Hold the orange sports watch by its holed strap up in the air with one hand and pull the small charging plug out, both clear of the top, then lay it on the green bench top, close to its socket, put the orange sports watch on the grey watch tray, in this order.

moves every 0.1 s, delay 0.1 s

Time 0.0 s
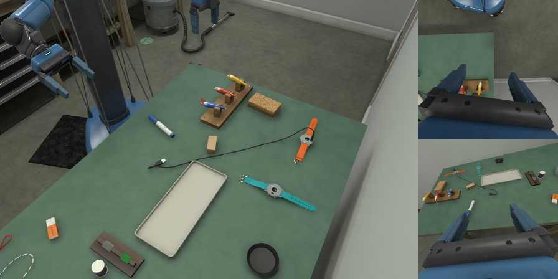C548 R405642431575551459451502413094e351615534 L497645523500600500570500571094e446612579

hold
B501499499
B505496498
B511491496
B517487494
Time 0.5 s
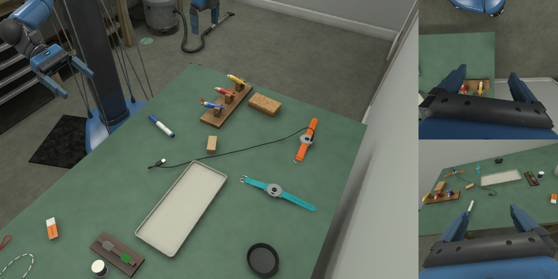C548 R405641429575551459451502413094e351615533 L497645522500600500571500571094e446612578

B521484493
B525480491
B529477490
B532474489
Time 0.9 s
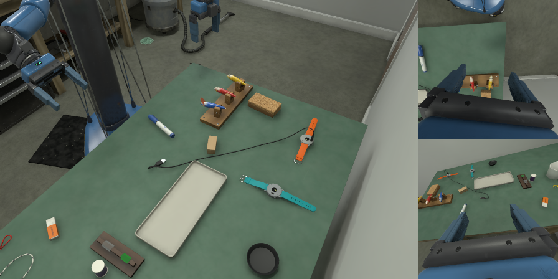C548 R403641415574551457449502414094e351615522 L497645505500600500572500569094e447612565

B534472487
B536471486
B537471487
B537471487
